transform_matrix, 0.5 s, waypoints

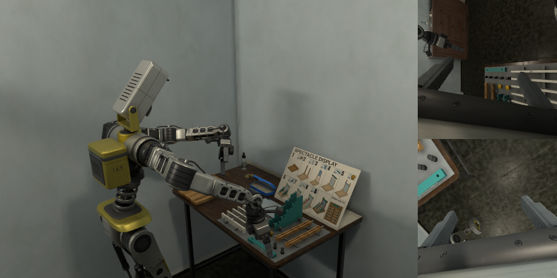R 251 -586 175, 18 -8 -98, -39 -92 0, 110. L 425 -159 306, -54 -62 -57, 24 53 -81, 110. Base. Camera -579 -1415 1018, 56 76 -33, 79 -61 -6
right matrix: 0.903 -0.388 0.185 0.251 -0.380 -0.922 -0.077 -0.586 0.201 0.000 -0.980 0.175; gripper: 0.110
left matrix: -0.806 0.239 -0.542 0.425 0.576 0.531 -0.622 -0.159 0.140 -0.813 -0.565 0.306; gripper: 0.110
base: 0.000 0.000 0.000

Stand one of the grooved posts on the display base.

right matrix: 0.902 -0.388 0.187 0.249 -0.380 -0.922 -0.078 -0.586 0.203 -0.001 -0.979 0.176
left matrix: -0.805 0.239 -0.543 0.423 0.577 0.530 -0.621 -0.159 0.140 -0.813 -0.565 0.307
base: 0.037 0.001 0.069
